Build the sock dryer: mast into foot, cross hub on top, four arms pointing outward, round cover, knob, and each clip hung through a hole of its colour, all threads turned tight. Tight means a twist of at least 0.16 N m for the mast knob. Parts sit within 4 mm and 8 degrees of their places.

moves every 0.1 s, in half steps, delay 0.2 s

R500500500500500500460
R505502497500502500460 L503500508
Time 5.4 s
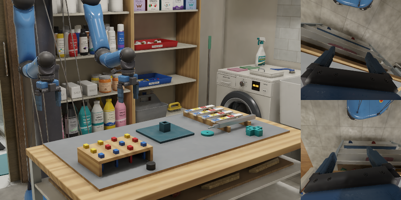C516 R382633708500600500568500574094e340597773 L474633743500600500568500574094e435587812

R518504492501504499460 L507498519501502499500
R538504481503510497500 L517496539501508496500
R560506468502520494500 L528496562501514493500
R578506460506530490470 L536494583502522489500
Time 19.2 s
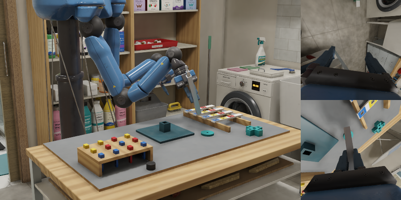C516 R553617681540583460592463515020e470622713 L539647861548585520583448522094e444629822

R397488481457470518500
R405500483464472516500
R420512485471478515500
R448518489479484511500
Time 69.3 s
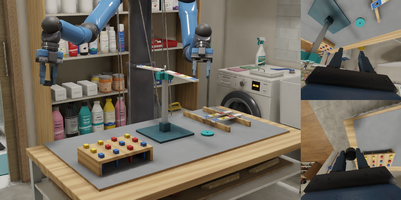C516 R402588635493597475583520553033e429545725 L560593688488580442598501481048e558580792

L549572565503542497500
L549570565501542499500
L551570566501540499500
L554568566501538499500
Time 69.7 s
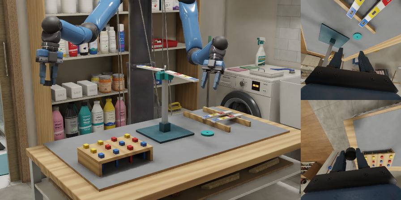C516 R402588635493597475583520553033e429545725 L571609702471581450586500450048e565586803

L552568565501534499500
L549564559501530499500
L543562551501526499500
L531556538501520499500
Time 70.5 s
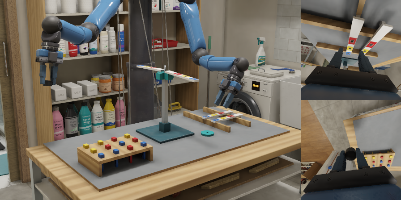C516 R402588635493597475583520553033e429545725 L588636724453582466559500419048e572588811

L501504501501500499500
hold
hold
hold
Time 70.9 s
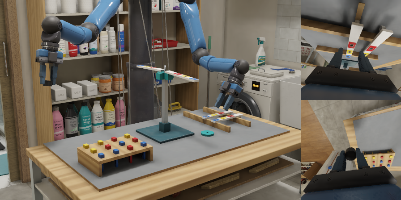C516 R402588635493597475583520553033e429545725 L588638724453582467558500419048e573587811

L499504501
L497512500
L497522500500502500500
L499528499
L499524499
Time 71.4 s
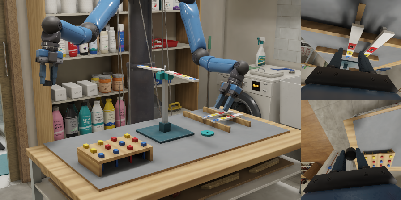C516 R402588635493597475583520553033e429545725 L588640724453582467558500419048e573587811

L500518500500500500464
L499510501
L500504500
L500502500
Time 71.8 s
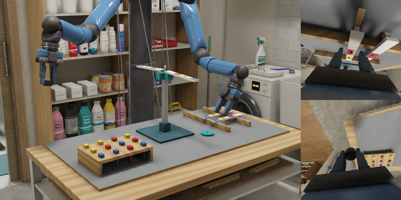C516 R402588635493597475583520553033e429545725 L588645724453582468557500418048e573587810

hold
hold
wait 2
L500488503
L501472501
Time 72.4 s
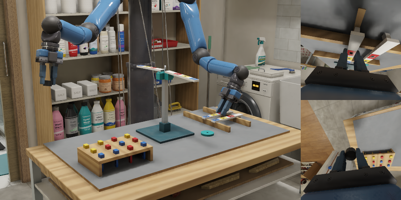C516 R402588635493597475583520553033e429545725 L588645724453582467557500418023e573587810

L501454499
L500438497
L503424487499502499500
L507414474498502496500
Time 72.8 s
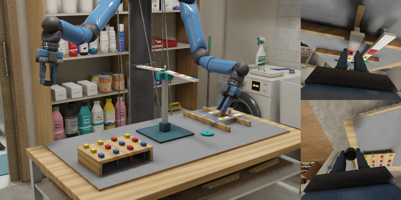C516 R402588635493597475583520553033e429545725 L588640724453582467558500418023e573587811

L503410457500504494500
L494412444500504494500
L481416440
L470420441500500497500
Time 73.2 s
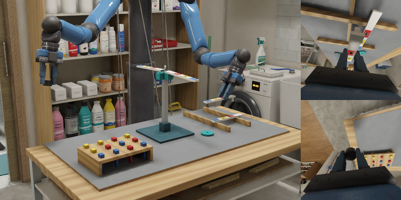C516 R402588636493597475583520553033e429545725 L589622719455583467556498417023e575585805

L458422444500498497500
L450422448500498497500
L443424450
L439426454500498500500
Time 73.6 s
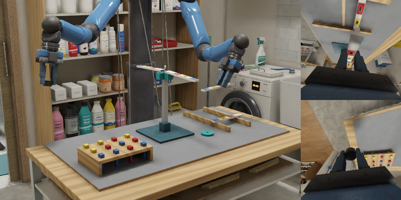C516 R402588635493597475583520553033e429545725 L583604705458585468556496417023e576578794

L435428456500496500500
L432430456500496500500
L430432459501496501500
L427434462
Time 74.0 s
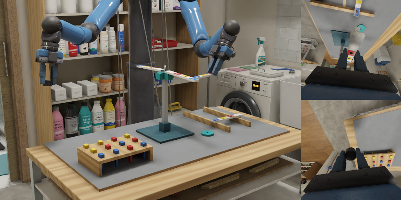C516 R402588635493597475583520553033e429545725 L571590696459585467557496418023e572572783

L424436462500498503500
L421438462500496503500
L418440462500496503500
L417442464
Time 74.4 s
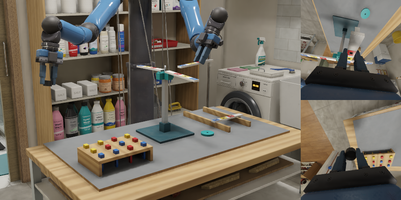C516 R402588635493597475583520553033e429545725 L553574686459585467559497419023e566564773

L414448464500498503500
L413452463499498504500
L410458463
L408466462499500504500
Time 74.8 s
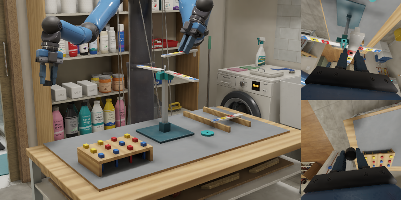C516 R402588635493597475583520553033e429545725 L535561678458585467561499421023e557554765

L405482459499502504500
L408500459497504503500
L420528464497504503500
L437554468497506503500
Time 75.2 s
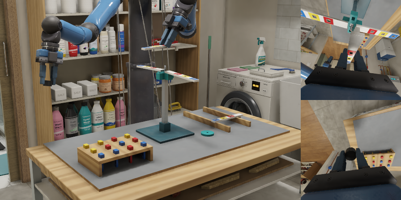C516 R402588635493597475583520553033e429545725 L514555669456583467561501421023e547543759

L460572478
L481576486497502500500
L493564493497502500500
L499538499
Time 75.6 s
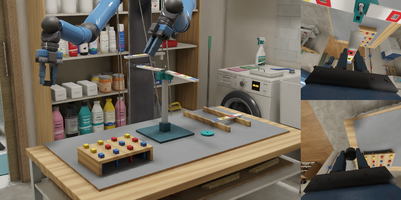C516 R401588635493597475583520553033e429545725 L500565662454582468558501418023e540537757

L501516501
hold
hold
hold
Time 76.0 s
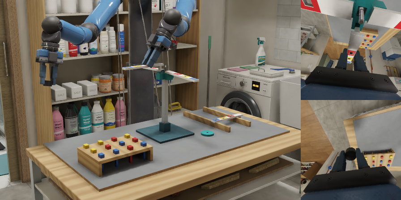C516 R402588635493597475583520553033e429545725 L499574661453582467557500418023e540539758

hold
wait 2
L501502501
L501506501
L501510501
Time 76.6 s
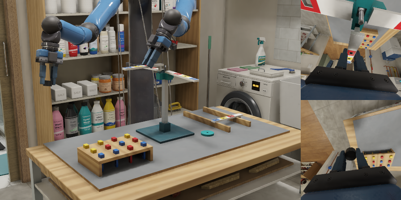C516 R402588635493597475583520553033e429545725 L499574661453582467557500418023e540539758

L501512501
L501512501
L500510500
hold
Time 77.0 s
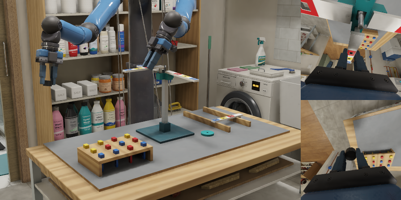C516 R402588635493597475583520553033e429545725 L499577661453582467557500418023e540540758

hold
hold
hold
L500510503
L500520503
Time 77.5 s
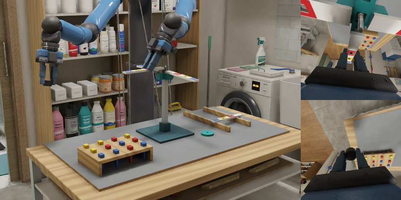C516 R402588635493597475583520553033e429545725 L499578661453582467557500418023e540540758

L500520500503500497500
L500514500504500496525
L500508500
hold
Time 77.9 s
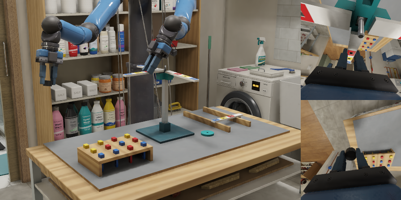C516 R402588635493597475583520553033e429545725 L499581661454583468557500418023e540540758

hold
hold
hold
hold
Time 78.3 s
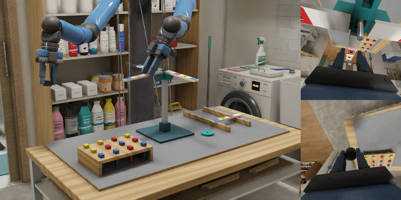C516 R402588635493597475583520553033e429545725 L499582661455583468557500418044e539539758

hold
L500488500
L503474503501500499500
L512458511
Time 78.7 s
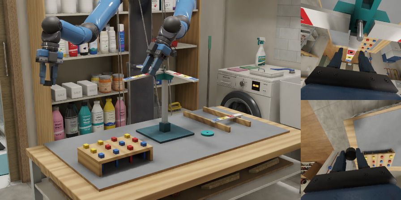C516 R402588635493597475583520553033e429545725 L499582661455583469557500418048e539539758

L525450523501500496500
L548458540502500491500
L568472553502500489500
L583494557503500487500
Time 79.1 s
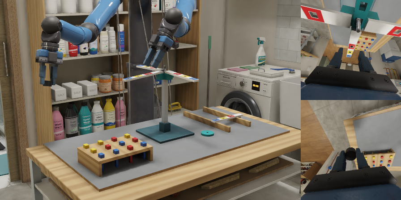C516 R401588635493597475583520553033e429545725 L503573664457585469557499418048e540541759

L590510558505500486500
L591526554506500484500
L591538548505500483500
L590548543507498483500
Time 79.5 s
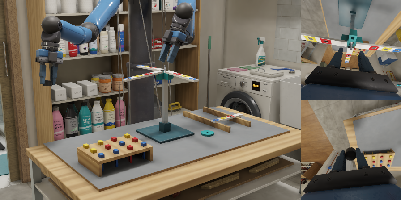C516 R402588635493597475583520553033e429545725 L519572675465589470557496418048e546553765

L589554539509498481500
L587558534510498480500
L587562532512498481500
L584564529512496481500
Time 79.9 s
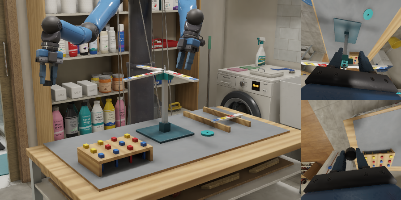C516 R402588635493597475583520553033e429545725 L538582684477594474557492418048e553562771

L582566528513496479500
L581568526516498479500
L580566528517498481500
L580566531517496481500
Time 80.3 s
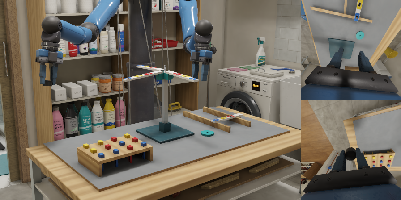C516 R402588635493597475583520553033e429545725 L559598691493599484558491419048e558567775

L580566533517498481500
L580566536519498479500
L577564539520498480500
L575562542519498482500
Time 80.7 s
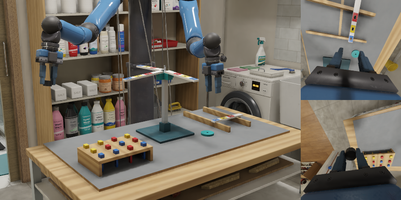C516 R402588635493597475583520553033e429545725 L577613698508600498558494419048e562568777

L571560544519500482500
L562558542516500485500
L549554535513500488500
L534548528511500491500
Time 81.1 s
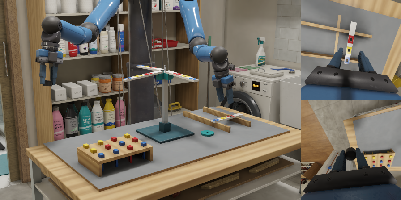C516 R402588635493597475583520553033e429545725 L593627707521597513558498419048e565569778

L521540519507500493500
L512528511504500496500
L504518504
hold
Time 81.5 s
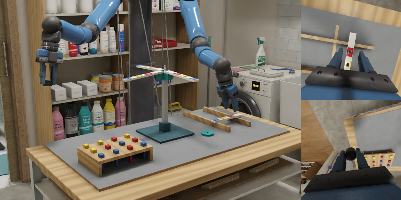C516 R402588635493597475583520553033e429545725 L600637713527594520558500419048e567569778

hold
hold
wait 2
L500508500
L499516499
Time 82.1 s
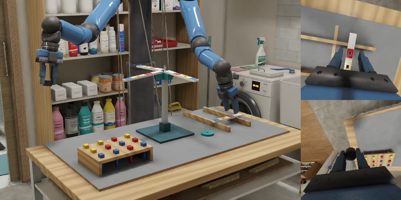C516 R402588635493597475583520553033e429545725 L600639713528594520558500419048e567568778

L497522500
L497528500
L497526500
L500518500500500500464
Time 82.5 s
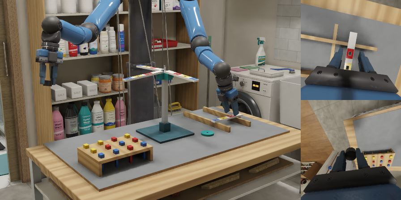C516 R402588635493597475583520553033e429545725 L600642713528594520558500419048e568567777

L500510500
hold
L500500500
hold
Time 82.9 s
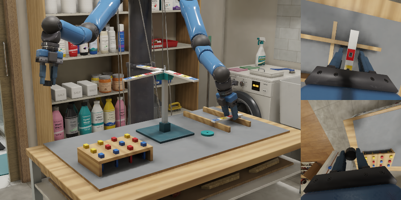C516 R402588635493597475583520553033e429545725 L600646713528594520558500419040e568564775

hold
hold
hold
L500488500
L500472500
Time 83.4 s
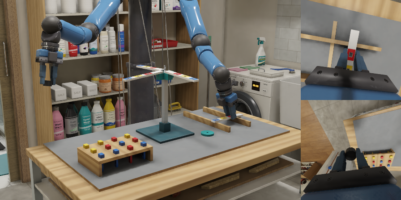C516 R402588635493597475583520553033e429545725 L600646713528594520558500419023e568564774

L499454501499498499500
L494440500497494497500
L481432497491478498500
L468428491487462497500
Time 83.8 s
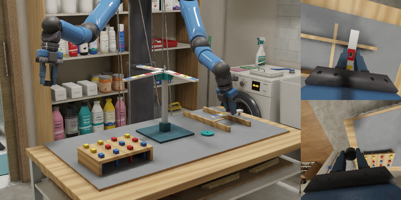C516 R402588635493597475583520553033e429545725 L600639712528594519559499419023e567567777

L461434481483454498500
L459442474480450498500
L462450474479448500500
L466454472476446503500
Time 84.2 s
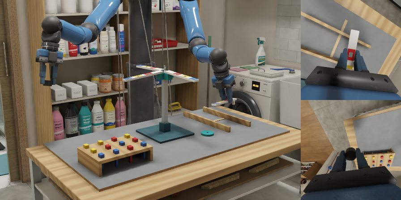C516 R402588635493597475583520553033e429545725 L593624709525596516579490440023e565569779

L471454469478446504500
L473454468476448506500
L474456469478448507500
L477458469478448510500
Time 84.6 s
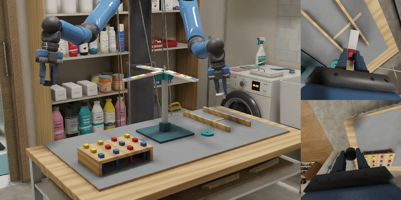C516 R402588635493597475583520553033e429545725 L585614703518598508596484479023e563567777

L478456467479448511500
L481456467481446512500
L481458470481446515500
L481458470481448515500
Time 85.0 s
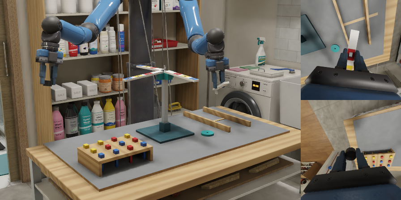C516 R402588635493597475583520553033e429545725 L581606696510599499598490515023e563565774

L481456470483448517500
L480456471484448518500
L479456473487448521500
L476456473489448522500
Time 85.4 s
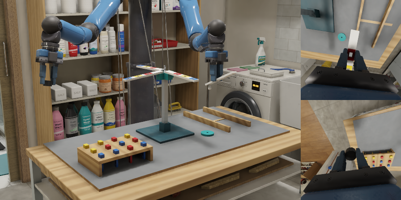C516 R402588635493597475583520553033e429545725 L576595689500599486582508557023e564562772

L476458476491448522500
L473458479493448523500
L469458481494448524500
L464460484497448524500
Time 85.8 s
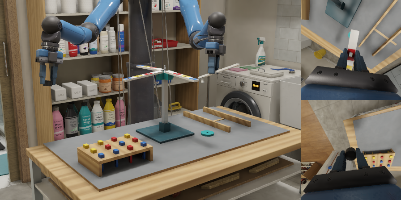C516 R402588635493597475583520553033e429545725 L570586683492597477551524583023e565560770

L458462487502448525500
L454462491504448525500
L446466498507448525500
L438472504511448523500
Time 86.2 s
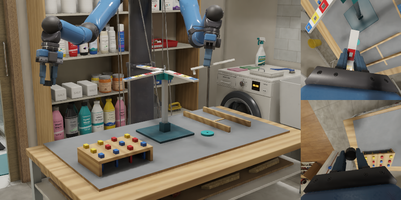C516 R402588635493597475583520553033e429545725 L562577680484595472509530595023e563557768

L430478510517450523500
L423484517522452520500
L422496522524456516500
L428506524522462511500
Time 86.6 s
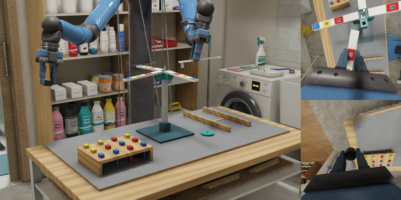C516 R402588635493597475583520553033e429545725 L548572681478594474468518593023e558555766

L449514519517472507500
L474514512512482505500
L492508506
L499504501501498501500
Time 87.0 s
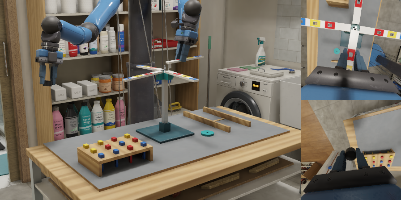C516 R401588635493597475583520553033e429545725 L535573685477596482446503584023e551555765

L500500500
hold
hold
hold
hold
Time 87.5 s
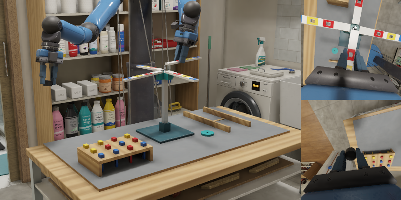C516 R402588635493597475583520553033e429545725 L534574685476596484443500582023e551555766

hold
L504502504499498501500
L506506505497498503500
L504510504
